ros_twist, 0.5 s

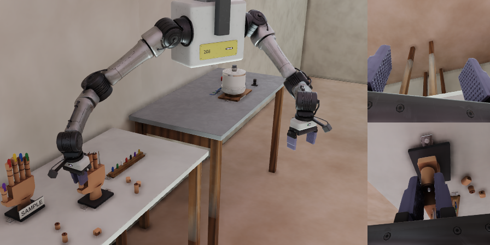R 220 -723 909, -10 18 -98, -87 -49 0, 18. L 576 53 1013, 0 0 -100, 0 -100 0, 94. Camera 1620 -1139 1719, -79 49 -38, 53 85 0

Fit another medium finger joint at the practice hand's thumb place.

right_twist: {linear: {x: 0.000, y: 0.000, z: -0.007}, angular: {x: 0.00, y: 0.00, z: 0.00}}
right_gripper: {position: 0.036}
left_twist: {linear: {x: 0.000, y: 0.000, z: 0.000}, angular: {x: 0.00, y: 0.00, z: 0.00}}
left_gripper: {position: 0.094}
